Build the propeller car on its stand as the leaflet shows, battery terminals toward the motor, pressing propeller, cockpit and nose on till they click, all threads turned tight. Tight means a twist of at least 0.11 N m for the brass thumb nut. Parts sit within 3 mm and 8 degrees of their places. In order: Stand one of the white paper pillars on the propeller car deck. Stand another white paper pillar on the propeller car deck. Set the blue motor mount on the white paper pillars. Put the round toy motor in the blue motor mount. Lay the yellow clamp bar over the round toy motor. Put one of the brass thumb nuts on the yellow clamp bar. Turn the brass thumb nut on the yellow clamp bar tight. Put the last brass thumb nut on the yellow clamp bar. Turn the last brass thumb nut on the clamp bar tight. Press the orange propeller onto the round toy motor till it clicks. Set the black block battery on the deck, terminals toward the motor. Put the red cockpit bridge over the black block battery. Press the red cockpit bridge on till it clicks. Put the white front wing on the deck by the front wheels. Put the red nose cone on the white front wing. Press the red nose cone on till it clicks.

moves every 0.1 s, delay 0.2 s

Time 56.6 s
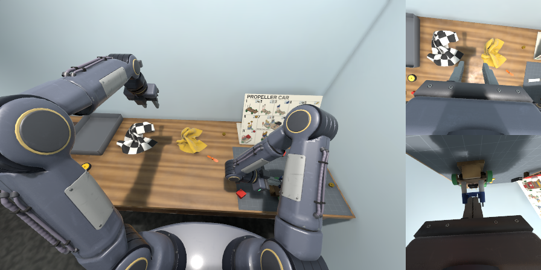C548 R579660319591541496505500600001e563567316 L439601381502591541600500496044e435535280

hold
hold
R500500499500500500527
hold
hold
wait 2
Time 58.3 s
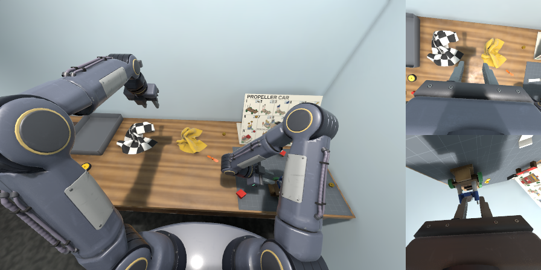C548 R574658325588548496513484598028e562563313 L439601381502591541600500496044e435535280

R519498547535528517500
R518497548535531517500
R517497546532533517500
R519498544530536517500
R521499537527537518500e522508496
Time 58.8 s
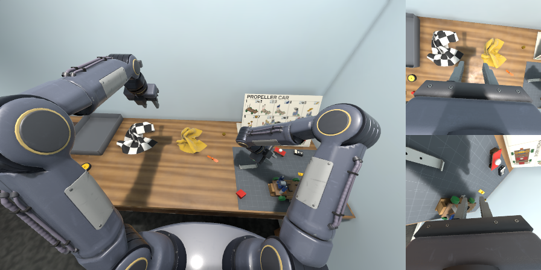C548 R582656349568573497562444554028e574559305 L439601381502591541600500496044e435535280

R524500523524538517500e524506491
R529502507522540518500
R533503491520541518500
R537504478517542518500
R538505471513543518500
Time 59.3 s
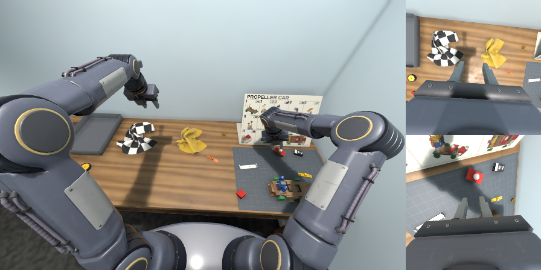C548 R594656365540592499588461473028e586561300 L439601381502591541600500496044e435535279

R538506468510545519500
R538505469507545519500e526504472
R537504470504544519500
R536505471501542519500
R532508474499538517500
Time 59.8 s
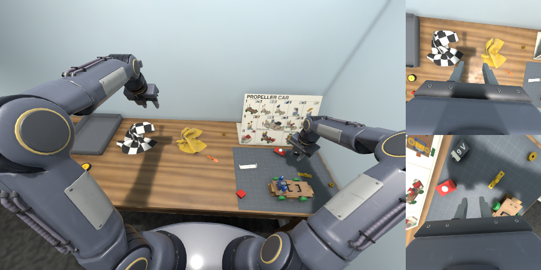C548 R613659352507600502544498410028e599559285 L439601381502591541600500496044e435535280

R524511479498530514500
R515512485497521510500
R508512491498512505500
R502510497
R499506499500501500500
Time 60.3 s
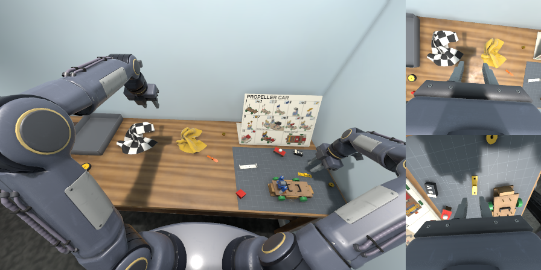C548 R628664340481598504484501401028e608565278 L439601381502591541600500496044e434535280

hold
hold
R499499499
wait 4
R498498499
hold
R499499500
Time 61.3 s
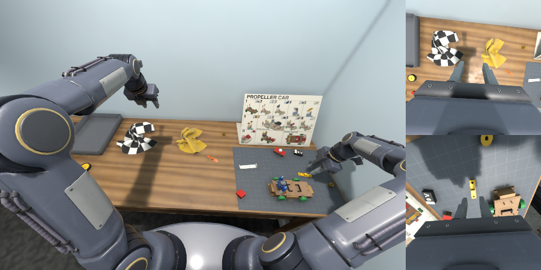C548 R629667339480598504479500402028e609567279 L439601381502591541600500496044e434535280

hold
hold
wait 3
R498503499
R498508499
R497515499
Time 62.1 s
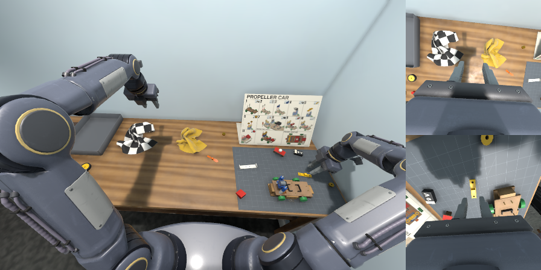C548 R629667340480598504479500402028e609567279 L439601381502591541600500496044e434535280

R497519500
R496520500
R497517500e506511503
R498512499
R499507499
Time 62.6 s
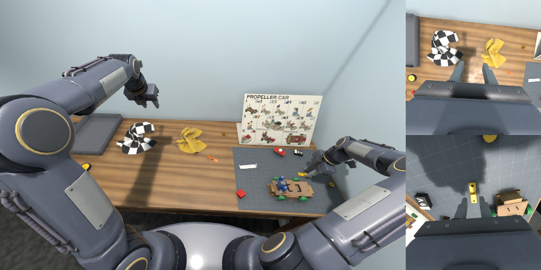C548 R628675340480598504479500402028e611571281 L439601381502591541600500496044e434535280

hold
hold
hold
R499499499500500500481
hold
hold
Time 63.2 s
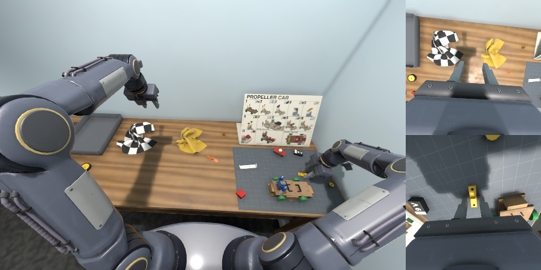C548 R627679340480598504479500402028e612573281 L439601381502591541600500496044e434535280

hold
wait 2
R500496499500500500497
R500491499
R498484500501498500500
R496477502502494499500
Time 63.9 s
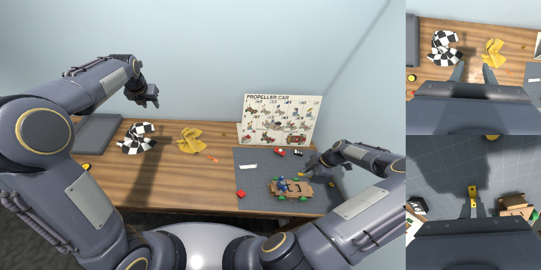C548 R627679340479598504479500402011e612573281 L439601381502591541600500496044e434535280

R492472505503486498500
R486470509505476498500
R480471513508466497500
R476475516510457496500
R473477518511451495500e497495498
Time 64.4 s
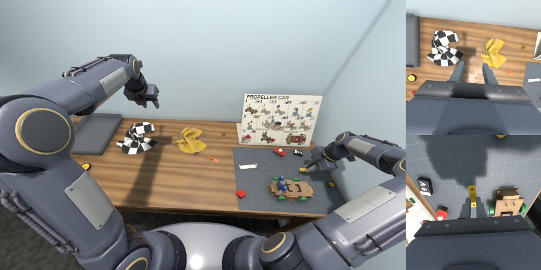C548 R624667342481598505500505400011e609567279 L439601381502591541600500496044e434535280

R473479519510450494500e498497499
R473479519510449494500
R472479519510449494500
R471478520510448493500
R472478519509450493500
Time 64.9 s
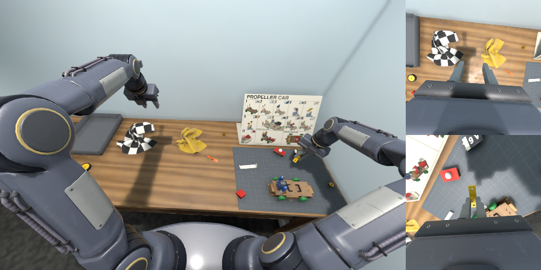C548 R611656352484599507575517437011e607563278 L439601381502591541600500496044e435535280

R472477519508448493500e498502507
R473478519508449492500e499504508
R474480516508448492500
R476483510508448492500
R481488499507449491500
